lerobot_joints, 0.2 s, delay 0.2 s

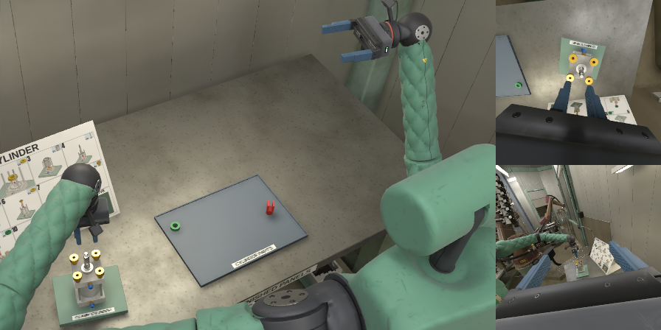R joints 42 18 1 111 -79 86 -24, 731 -159 681, 7 99 -7, 100 -8 -6, 110. L joints 48 73 -59 113 76 -85 30, 653 479 257, 0 -1 -100, 12 99 -1, 28. Torso joints 832. Base. Camera -383 644 1656, 60 -33 -73, -37 -92 12
{"right_j1.pos": 42.3, "right_j2.pos": 17.8, "right_j3.pos": 0.7, "right_j4.pos": 111.1, "right_j5.pos": -78.7, "right_j6.pos": 85.9, "right_j7.pos": -24.0, "right_grip.pos": 100, "left_j1.pos": 47.8, "left_j2.pos": 72.6, "left_j3.pos": -58.7, "left_j4.pos": 112.6, "left_j5.pos": 75.6, "left_j6.pos": -85.4, "left_j7.pos": 30.2, "left_grip.pos": 26, "t1.pos": 831.7, "forward.pos": 0.0, "left.pos": 0.0, "turn_left.pos": 0.0}

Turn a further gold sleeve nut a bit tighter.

{"right_j1.pos": 42.2, "right_j2.pos": 17.8, "right_j3.pos": 0.7, "right_j4.pos": 111.1, "right_j5.pos": -78.7, "right_j6.pos": 85.9, "right_j7.pos": -24.0, "right_grip.pos": 100, "left_j1.pos": 45.5, "left_j2.pos": 70.5, "left_j3.pos": -55.8, "left_j4.pos": 112.0, "left_j5.pos": 74.0, "left_j6.pos": -86.9, "left_j7.pos": 80.9, "left_grip.pos": 26, "t1.pos": 832.5, "forward.pos": 0.0, "left.pos": 0.0, "turn_left.pos": 0.0}
